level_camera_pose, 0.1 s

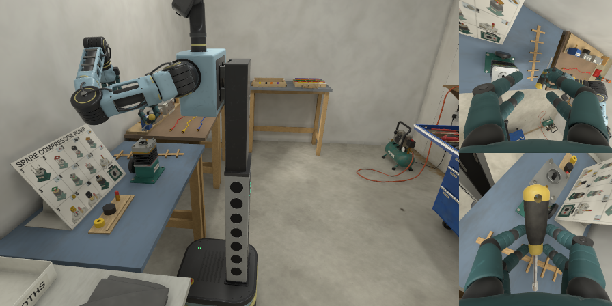R -423 434 1361, 3 81 -58, -86 -27 -43, 25, tips 18 -20 131, 19 21 131, -19 18 131, -19 -18 131. L -500 249 1181, -4 87 50, -17 -50 85, 38, tips 19 27 130, 19 -27 131, -19 -27 131, -19 26 131. Base. Camera 667, 0 42 91, 100 0 0
R394609590503581442414473457025t500500500i500500500m500500500r500500500 L375562545496587550483450585038t500500500i500500500m500500500r500500500 B500500500

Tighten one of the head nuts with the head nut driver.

R385596579503571430405481477010t500521491i500468485m500471485r500528485 L375560549499585553496447585042t500502501i500498501m500498501r500502501
